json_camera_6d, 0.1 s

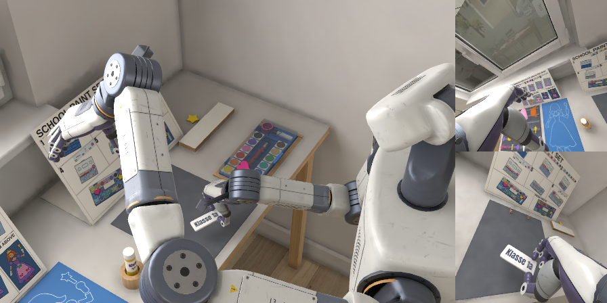R -28 165 1629, 0 73 69, -51 -59 62, 16, tips 17 25 107, 17 66 108, 6 45 62, -11 42 56, -22 42 51. L -244 1 1147, 1 72 69, 98 14 -16, 96, tips 15 12 123, 21 -106 124, 4 -106 125, -13 -107 122, -28 -104 102. Base. Camera 1310, -1 -72 -69
{"right": {"position": [-0.028, 0.165, 1.629], "rotation": [-0.857, 0.351, -0.376, -0.515, -0.589, 0.623], "gripper": 0.016, "thumb": [0.017, 0.025, 0.107], "index": [0.017, 0.066, 0.108], "middle": [0.006, 0.045, 0.062], "ring": [-0.011, 0.042, 0.056], "little": [-0.022, 0.042, 0.051]}, "left": {"position": [-0.244, 0.001, 1.147], "rotation": [0.211, -0.679, 0.704, 0.978, 0.138, -0.159], "gripper": 0.096, "thumb": [0.015, 0.012, 0.123], "index": [0.021, -0.106, 0.124], "middle": [0.004, -0.106, 0.125], "ring": [-0.013, -0.107, 0.122], "little": [-0.028, -0.104, 0.102]}, "base": [0.000, 0.000, 0.000]}

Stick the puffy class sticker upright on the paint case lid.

{"right": {"position": [-0.007, 0.131, 1.666], "rotation": [-0.814, 0.378, -0.441, -0.580, -0.559, 0.592], "gripper": 0.000, "thumb": [0.018, 0.038, 0.102], "index": [0.020, 0.049, 0.099], "middle": [0.006, 0.045, 0.062], "ring": [-0.011, 0.043, 0.056], "little": [-0.021, 0.041, 0.052]}, "left": {"position": [-0.243, 0.000, 1.147], "rotation": [0.210, -0.678, 0.704, 0.978, 0.138, -0.159], "gripper": 0.096, "thumb": [0.015, 0.012, 0.123], "index": [0.021, -0.106, 0.124], "middle": [0.004, -0.106, 0.125], "ring": [-0.013, -0.107, 0.122], "little": [-0.028, -0.104, 0.102]}, "base": [0.000, 0.000, 0.000]}
